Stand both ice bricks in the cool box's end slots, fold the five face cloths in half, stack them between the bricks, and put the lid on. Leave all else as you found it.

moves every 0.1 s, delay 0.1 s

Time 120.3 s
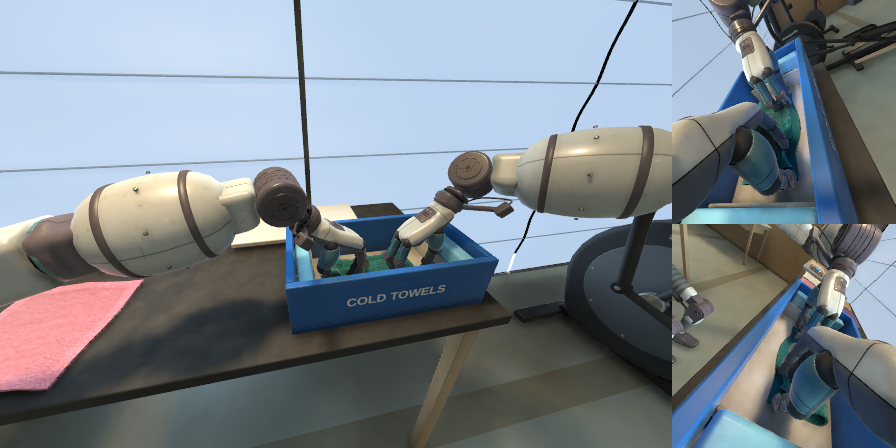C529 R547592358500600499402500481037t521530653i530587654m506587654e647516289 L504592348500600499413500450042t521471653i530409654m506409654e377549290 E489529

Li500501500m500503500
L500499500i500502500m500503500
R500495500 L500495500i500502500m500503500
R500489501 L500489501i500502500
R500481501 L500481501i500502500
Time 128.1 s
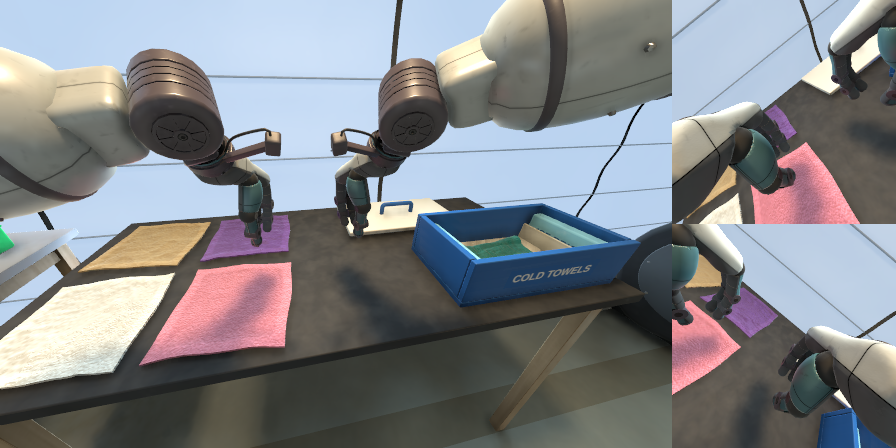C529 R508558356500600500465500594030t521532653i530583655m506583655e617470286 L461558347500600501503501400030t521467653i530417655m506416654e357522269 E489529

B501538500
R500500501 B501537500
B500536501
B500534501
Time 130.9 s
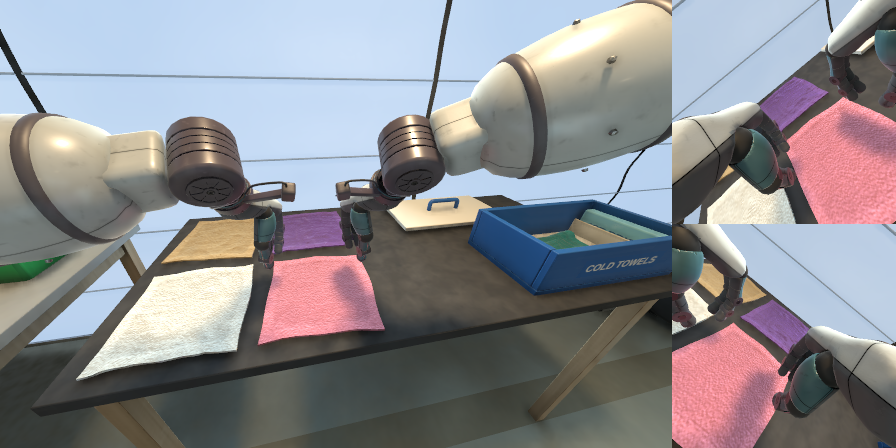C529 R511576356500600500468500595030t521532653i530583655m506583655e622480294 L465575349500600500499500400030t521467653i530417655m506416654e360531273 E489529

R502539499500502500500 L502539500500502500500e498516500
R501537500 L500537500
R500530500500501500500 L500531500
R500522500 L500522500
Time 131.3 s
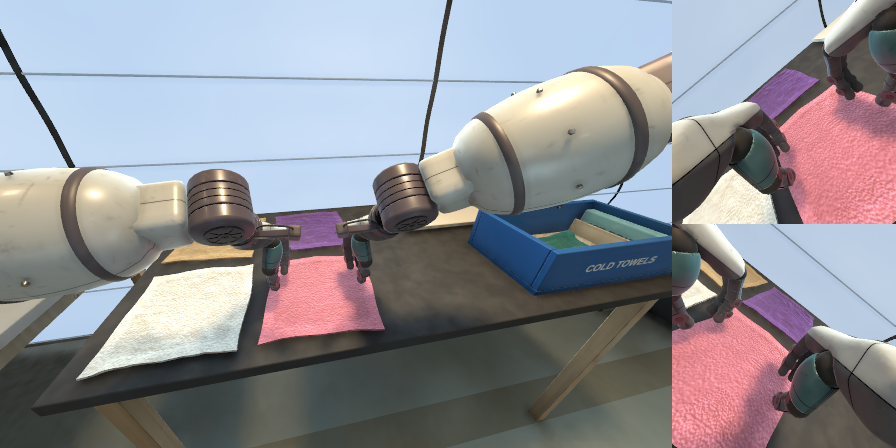C529 R512593356500600500471500596030t521532653i530583655m506583655e619487302 L466593349499600500497500400030t521467653i530417655m506416654e360540273 E489529

R500512499 L500511500
hold
L500500500
hold
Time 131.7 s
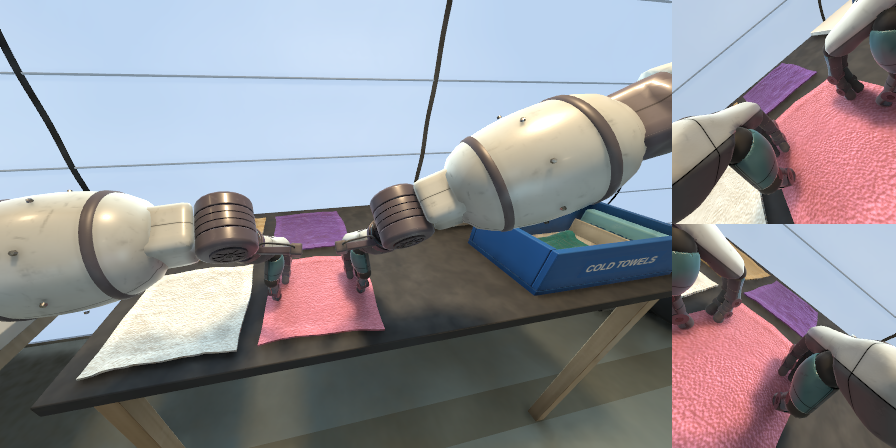C529 R512597355500600500472500596030t521532653i530583655m506583655e619489303 L466597349500600500497500400030t521467653i530417655m506416654e360542273 E489529

hold
R500501501 L500501500
R500502500 L500502500
R500503500 L500504499
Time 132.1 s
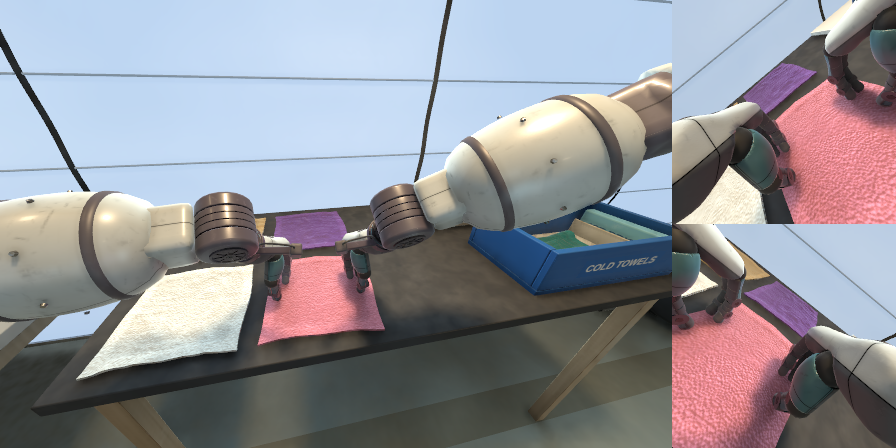C529 R512597356500600500472500596030t521532653i530583655m506583655e619489303 L466597349500600500497500400030t521467653i530417655m506416654e360542273 E489529

R500503500 L500504500
R500503500 L500504500
R500503500 L500504500t500501500
Lm500501500
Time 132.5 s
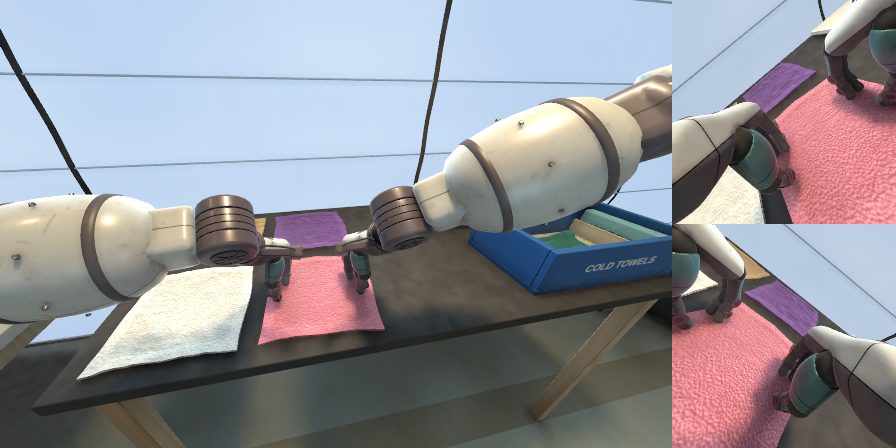C528 R512598356500600500472500596030t521532653i530583655m506583654e618489304 L466598350500600501497501400030t521467653i530417655m506417654e359543274 E489529

hold
Rt500501500m500500499
R500503500
Rm500501500
hold
Rt501501500
hold
Lt501501501i501499500
hold
Rt501502500i500498500m500499500 Lt500499500i500501500m500502500
Rt501504499 Lt500497499i500502500m500501500
Rt501509498i500494499m500498500 Lt501490498i500507499m500503499
Rt501514497i500491498m500496499 Lt501485496i500510497m500505498
Rt501514496i500490497m500495498 Lt502483496i500511497m500506498
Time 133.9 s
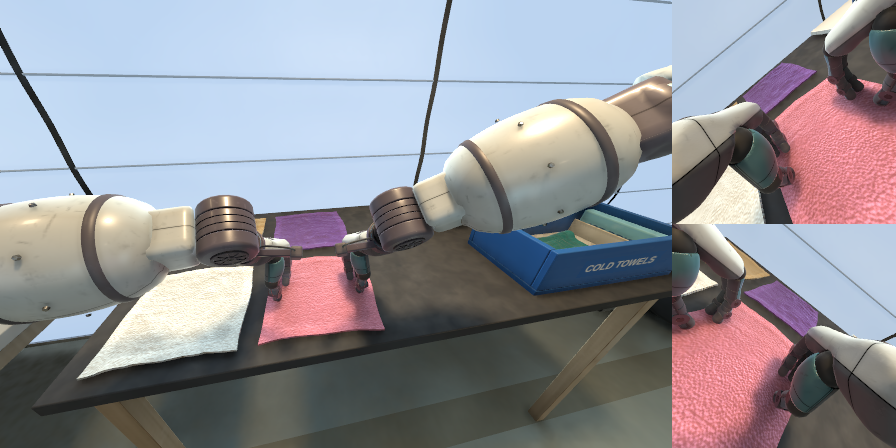C529 R512598356500600501472500596024t522538652i530582655m506582654e618489304 L466598350500600501497501400024t522463653i530420654m506417654e360543274 E489529

Rt501516495i500487496m500494498 Lt502483495i499511497m500507498
Rt501510497i500492498 Lt501490497
R500502500t500504500i500496500 L500503499t500496499i500505499m500504500
R500502500t500500501i500498500m500498500 Lt500500501i500503500m500502501
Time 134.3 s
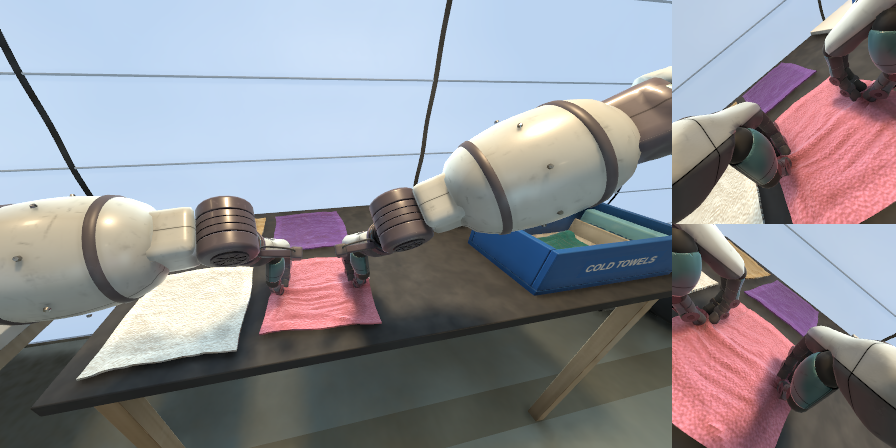C529 R512599356500600500472500596002t523551649i530571653m506577652e618490304 L466599350500600501497501400004t523449649i530427653m506424653e360543273 E489529

Rt499497502i500500501m500499501 Lt499503501i500501500m500500501
Rt499495502i500501501 L500504499t499504502
R500503500t499494502i500502501 Lt499505502i500500501m500500501
Lt499505502i500499501
Rt499495502i500503501m500500501 Lt499505502i500498501
Rt499493502i500504501 Lt500505502
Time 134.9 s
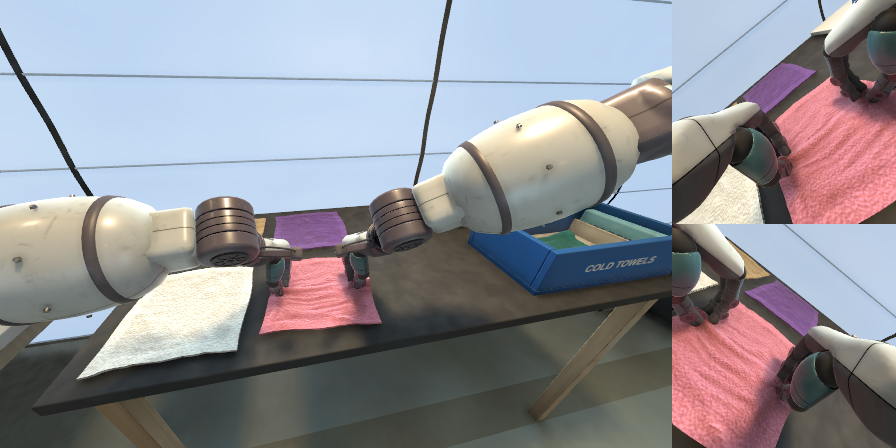C528 R512599356500600501472500596008t522546652i530572653m506577654e618490304 L466598350500600501497501400009t522454652i529427654m506424654e359543274 E489529

Rt499493502i500505502m500499501 Lt500506502i500497501
R500503500t499495502i500503502 Lt500504501i500499501
Rt500497501i500503501m500501500 Lt500501501i500498501m500499501
Rt500504499i500499499m500498499 Lt500496499i500501500m500501500
R500503500t501510497i500495498m500496498 L500504500t501491497i500505498m500503499
Rt501513496i500493498m500494499 Lt501489497i500507498m500505499
Rt502519493i500488496m501492498 Lt502485495i500510497m500506498
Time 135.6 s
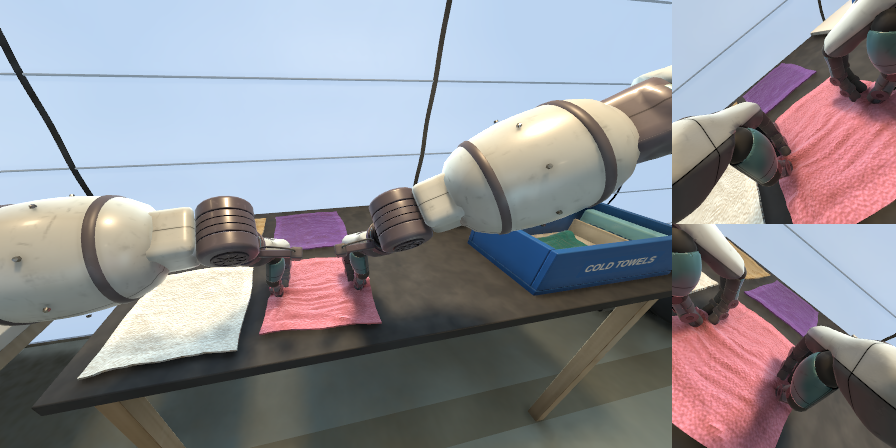C528 R512598356500600500472500596004t522549651i530571653m506575653e618490304 L466598350500600501497501400004t522451651i529428654m506424654e360543274 E489529

Rt503522491i500486494m501492497 Lt502481492i500513495m500507497
Rt503523490i500484494m501493497 Lt503477490i500517494m500508497
R500503500t503523490i499483493m500494497 Lt503476490i499518493
L500504499t503475489m501506498
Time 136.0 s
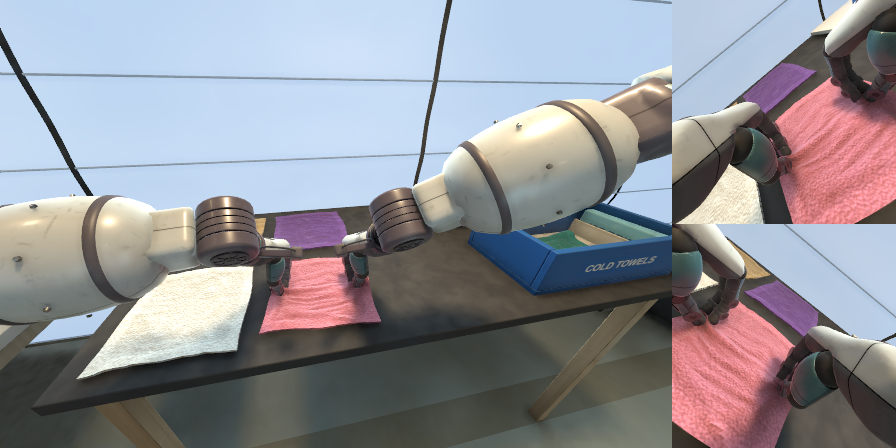C528 R512599356500600500472500596000t522553650i530570653m506570652e618490304 L466598350500600501497501400000t522449651i530428654m506430652e360543274 E489529

Rt503523490i499482493m500494498 Lt503474489i499519493m501506498
Li500520492
Ri500481493 Lt503474488
Rt503523489m500493497 Li500521492m500507497
Rt503524489i499481492
hold
Lt503473488
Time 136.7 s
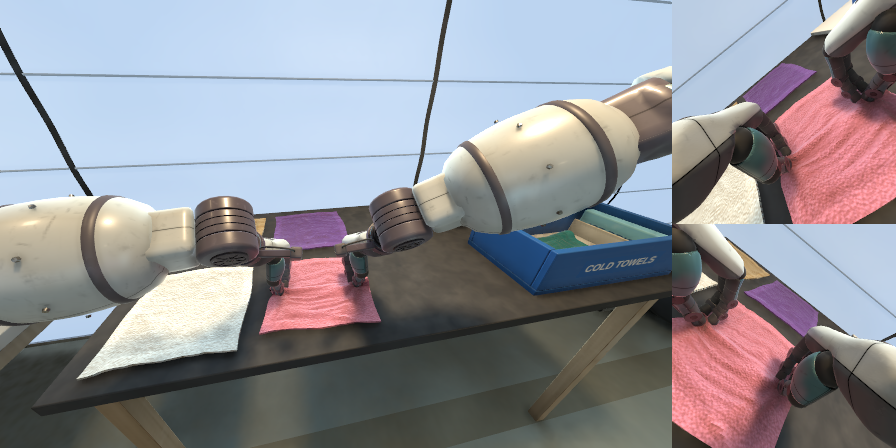C528 R512598356500600500472500596000t522554650i531570654m505569652e618490304 L466598350500600501497501400000t522449652i530428654m506430652e359543273 E489529

R501503500
R501501500m501493497 L500502500
R501498500 L500499500
R500494500 L500495500m501507497
R500490500i499481492 L500491500i499521491
R500487500 L500487500
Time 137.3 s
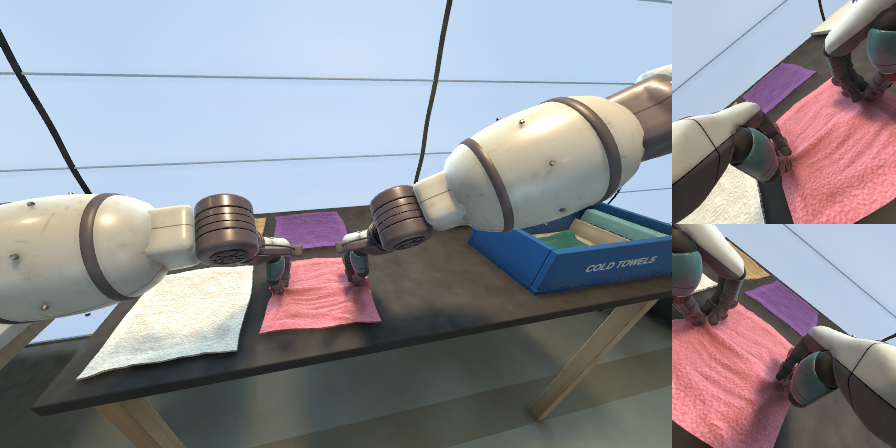C529 R512597355500600500472500596000t522555650i530569654m506568653e619489303 L466597349500600501497501400000t522449652i530428654m506430652e360542273 E489529

R500485500 L500485500
R500484500 L500484500
R500483501 L500482500
R500481501 L500480500e499488499
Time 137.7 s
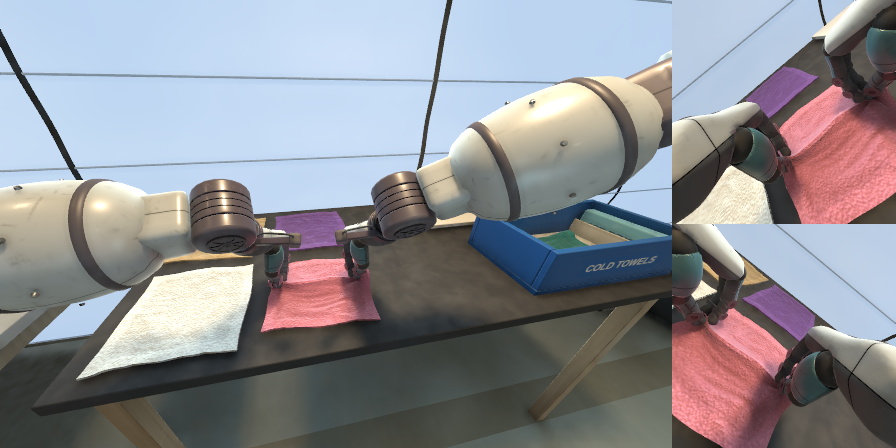C529 R512591355500600500472500596000t521557649i532566653m506569653e619486301 L466592349500600500497500400000t522449652i529428654m506431652e360540273 E489529

R500478500 L500479501e499486499
R500477500 L500477501
R500475500 L500476500
R500475501 L500474500
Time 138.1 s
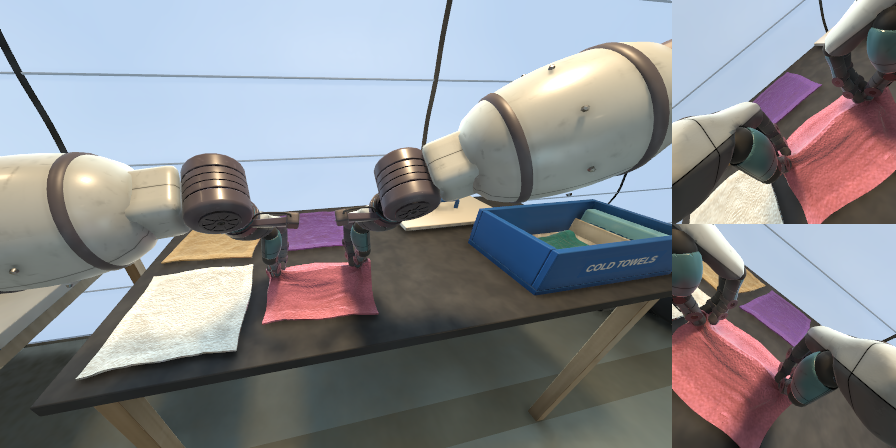C529 R512581356500600500472500596000t521557649i532566653m506568653e621481296 L466582349500600500497500400000t522449652i529428654m506431652e360534273 E489529

R500474500 L500474500
R500473500 L500473501e502485500
R500472500 L500471501e503483500
R500471501 L500470501e501485499
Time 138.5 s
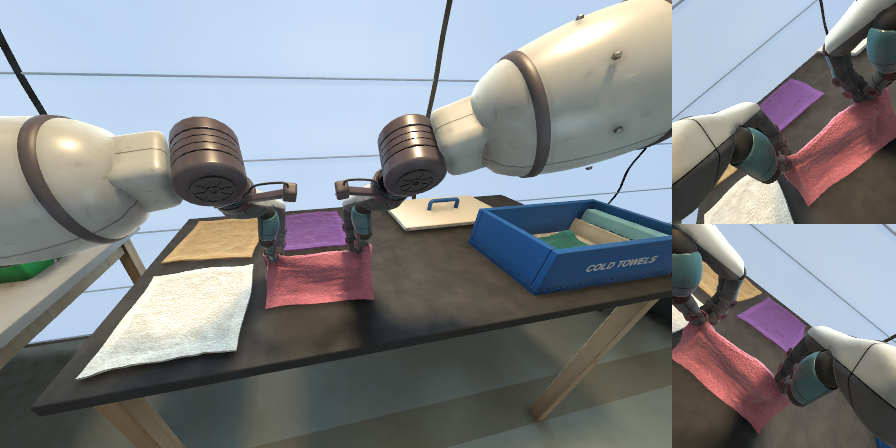C529 R512572355500600500472500596000t521557649i532566653m506568653e622477292 L467572349500600500497500400000t522449652i529428654m506431652e361530273 E489529

R500472501e501494493 L500472500e502486499
R500482500e502496494 L500483500
hold
hold
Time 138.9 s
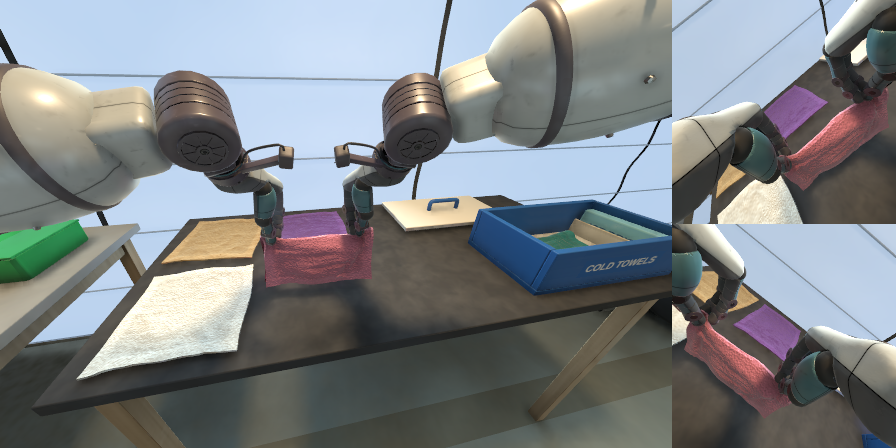C529 R512562356500600500472500596000t521557649i532566653m506568653e623475289 L466562350500600501497501400000t522449652i529428654m506431652e361525273 E489529

hold
hold
hold
hold
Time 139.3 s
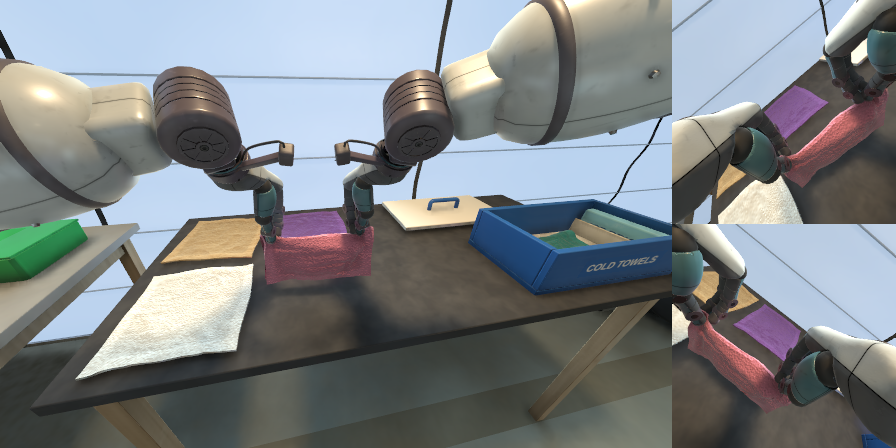C529 R512561356500600500472500596000t521557649i532566653m506568653e623474288 L467561350500600500497500400000t522449652i529428654m506431652e362524273 E489529

hold
hold
hold
hold
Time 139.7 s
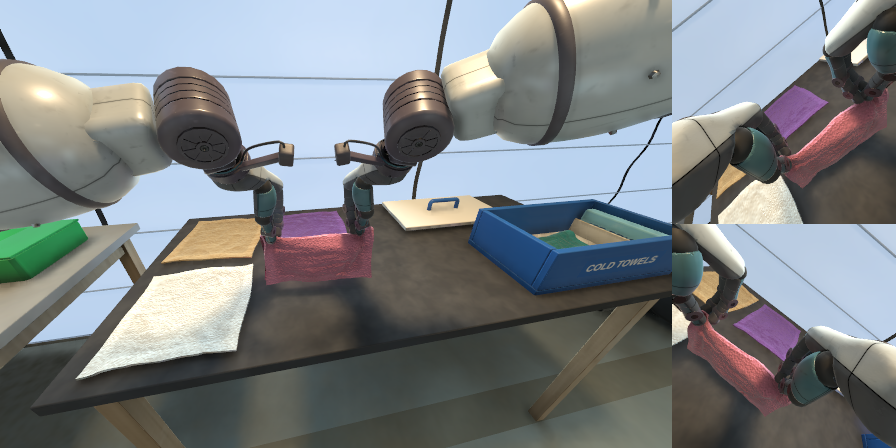C529 R512561356500600500472500596000t521557649i532566653m506568653e623474288 L467562350500600500497500400000t522449652i529428654m506431652e361524273 E489529

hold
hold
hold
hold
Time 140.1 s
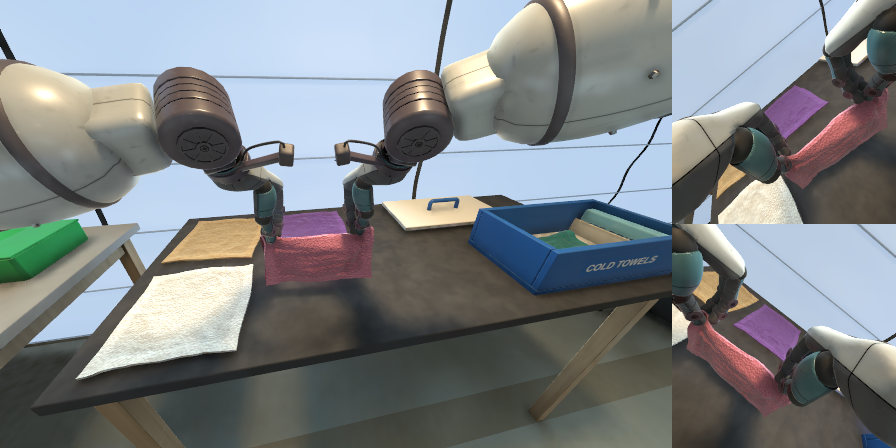C529 R512561356500600500472500596000t521557649i532566653m506568653e623474288 L467562350500600500497500400000t522449652i529428654m506431652e361524273 E489529

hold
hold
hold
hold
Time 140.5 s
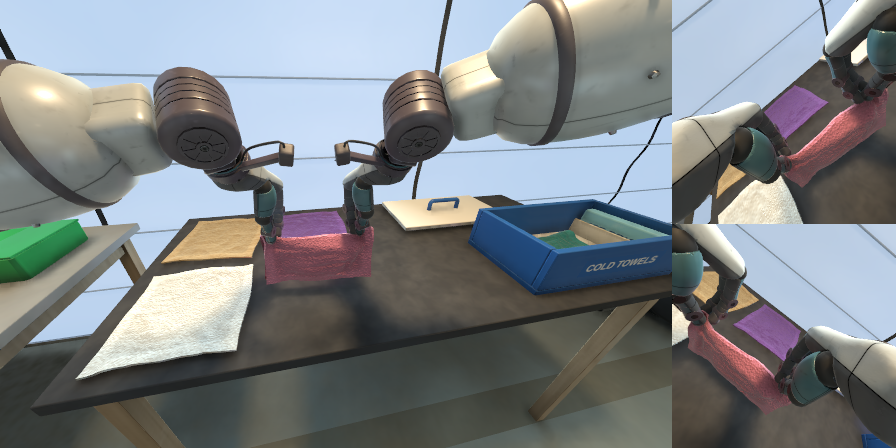C529 R512561356500600500472500596000t521557649i532566653m506568653e623474288 L467562350500600500497500400000t522449652i529428654m506431652e361524273 E489529

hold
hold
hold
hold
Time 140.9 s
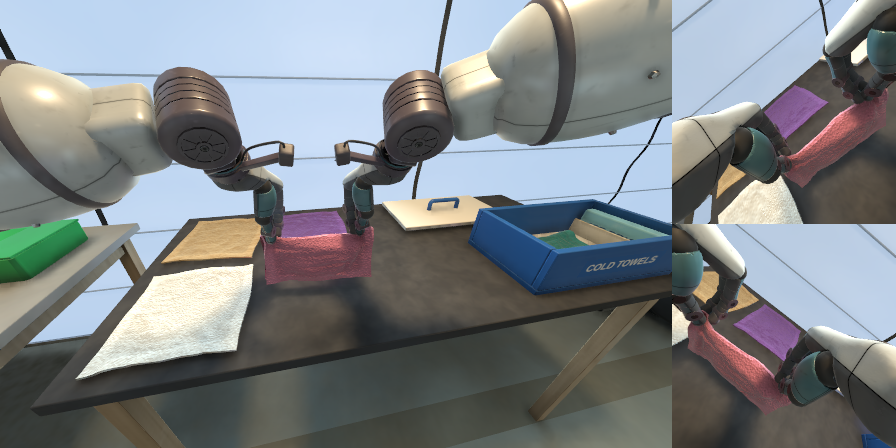C529 R512561356500600500472500596000t521557649i532566653m506568653e623474288 L467562350500600500497500400000t522449652i529428654m506431652e361524273 E489529

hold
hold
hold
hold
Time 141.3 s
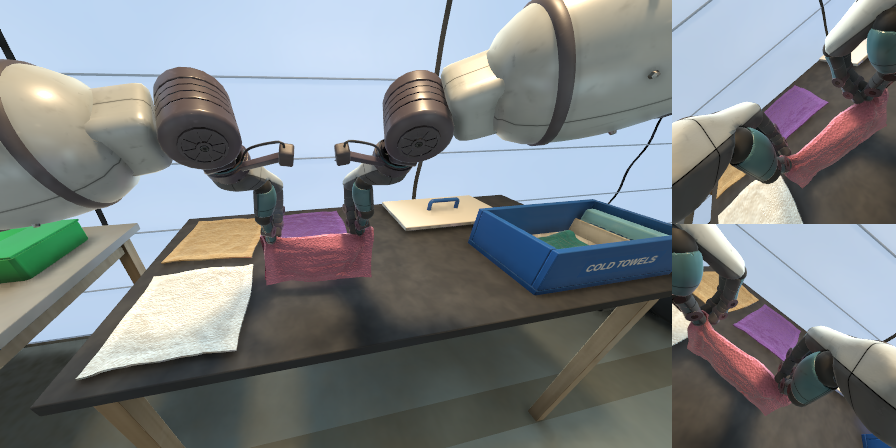C529 R512561356500600500472500596000t521557649i532566653m506568653e623474288 L467562350500600500497500400000t522449652i529428654m506431652e361524273 E489529

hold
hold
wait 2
R505499499 L505499498
R511498497 L511498496
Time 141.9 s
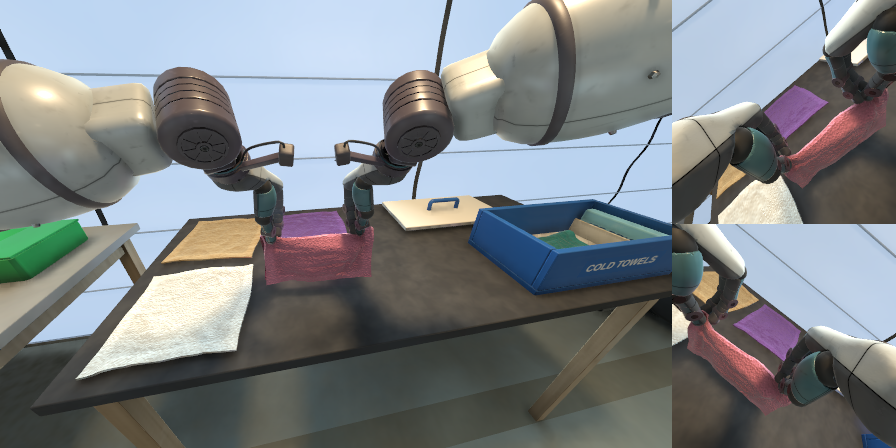C529 R512561356500600500472500596000t521557649i532566653m506568653e624474288 L467561349500600500497500400000t522449652i529428654m506431652e362524273 E489529

R519498495500499500500 L520497493500499500500
R525497493 L526497492e515492515
R527497493500499500500 L528497491500499500500e518490517
R527496493500498500500 L528496491500499500500
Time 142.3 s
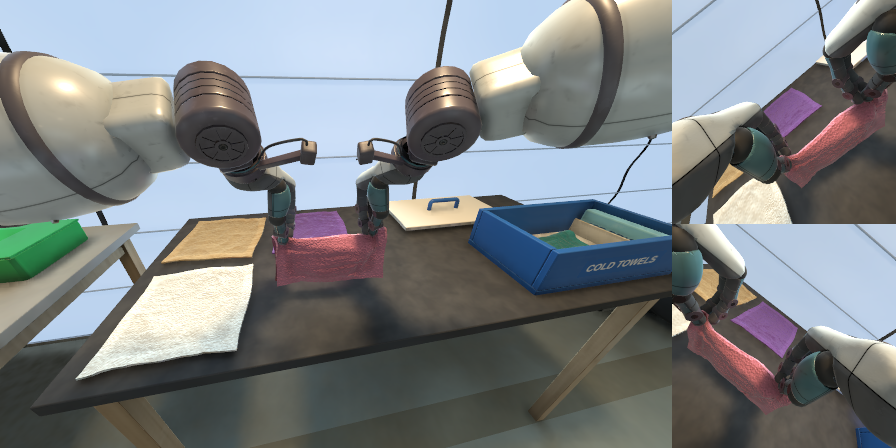C529 R521560353500600500471500596000t521557649i532566653m506568653e632479282 L476560346500600500498500400000t522449652i529428654m506431652e367522279 E489529

R526497493 L527496491
R526497493499499500500 L527496492500499500500
R526497493499499500500 L528496492499498500500e523489517
R527497493e526523482 L529496491e523488516
